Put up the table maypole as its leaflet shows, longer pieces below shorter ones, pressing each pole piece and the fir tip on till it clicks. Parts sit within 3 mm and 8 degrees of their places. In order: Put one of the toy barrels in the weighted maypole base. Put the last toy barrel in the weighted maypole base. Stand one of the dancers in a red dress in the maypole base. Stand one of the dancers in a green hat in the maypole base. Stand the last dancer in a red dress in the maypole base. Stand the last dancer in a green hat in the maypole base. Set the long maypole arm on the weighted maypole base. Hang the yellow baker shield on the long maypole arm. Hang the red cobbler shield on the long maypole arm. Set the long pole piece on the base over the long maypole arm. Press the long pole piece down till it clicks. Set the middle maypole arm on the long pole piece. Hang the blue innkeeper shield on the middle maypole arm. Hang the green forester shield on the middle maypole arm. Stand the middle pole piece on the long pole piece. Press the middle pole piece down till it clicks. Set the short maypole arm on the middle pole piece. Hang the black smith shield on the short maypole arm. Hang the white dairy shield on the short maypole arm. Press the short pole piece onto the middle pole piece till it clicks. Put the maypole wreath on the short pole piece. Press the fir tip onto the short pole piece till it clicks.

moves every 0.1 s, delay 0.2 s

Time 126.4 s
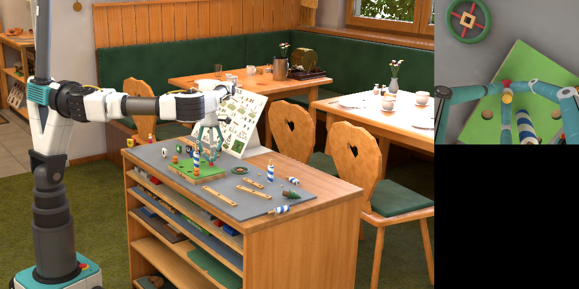C519 R492701791503600497419501441010t500489699i510506699m490505698e473621706

hold
hold
hold
R499499500t500503499i496498499m504499499
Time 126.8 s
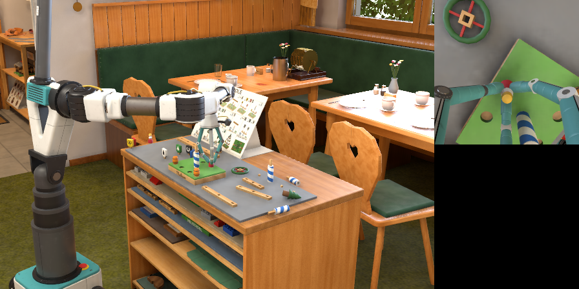C519 R492702791503600497419501441010t500489699i510506699m490505698e473621706

Rt500501500i500500501m500500501
Rt500499500i501500500m499500500
Rt500498500i501501500m499501500
Rt500497500i502501499m498501499
Rt500497500i502501500m498501500
Rt500491500i508504500m492505500
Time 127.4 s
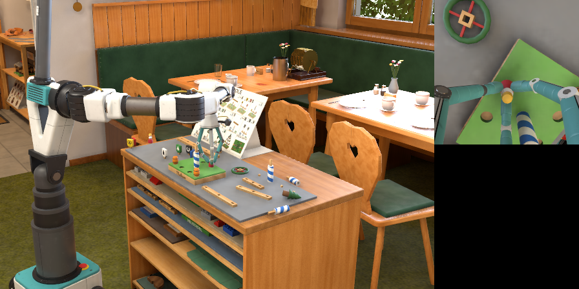C519 R492702791503600497419501441014t500487699i512507699m488507699e473621706

Rm493504501
Rm495503501
hold
hold
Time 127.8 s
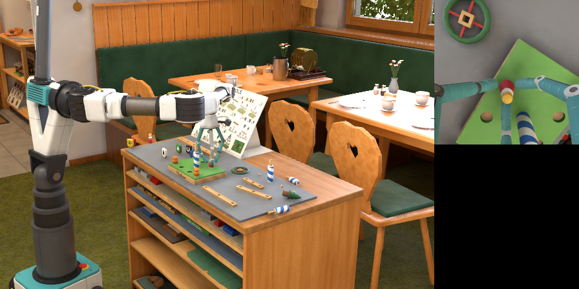C519 R492702791503600497419501441032t500478699i520511699m480511700e473621706

hold
Rt500499500
R499498500
R499492500
R499482500
R498467503500502500500
R496452508501505500500
R492451524501512500500
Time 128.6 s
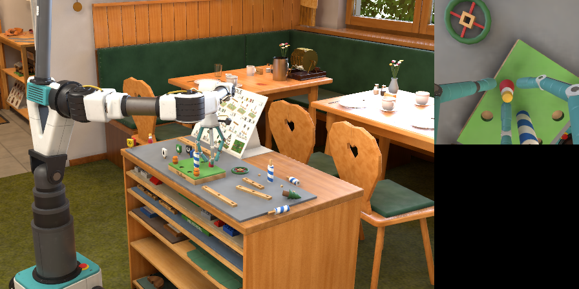C519 R492699791503600497419501441033t500477699i520511699m480511700e473620706

R486462546501521500500e507484543
R480478566501528501500e508486560
R478490577501532501500
R477499580501534501500
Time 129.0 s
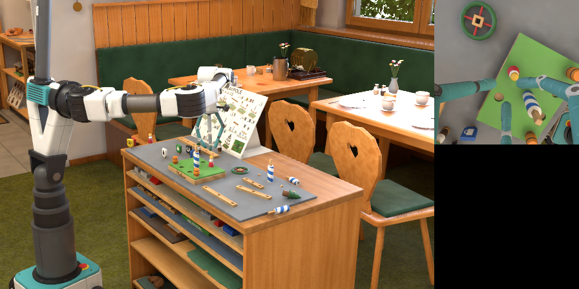C519 R489686801503600498411502454033t500477699i520511699m480511700e475615717

R477506580502534500500
R477512578502533500500
R478518573502532500500
R482522559502528500500
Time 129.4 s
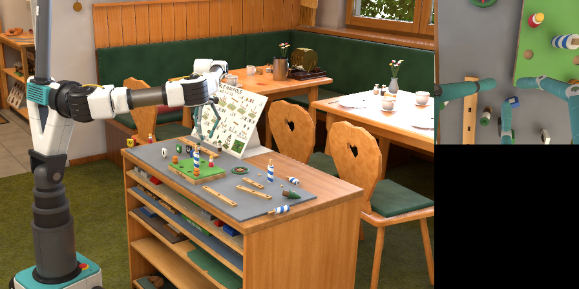C519 R482686827501600498400501490033t500477699i520511699m480511700e475614742

R488525541502521500500
R493521522501514500500
R496513509
R498505503501503500500
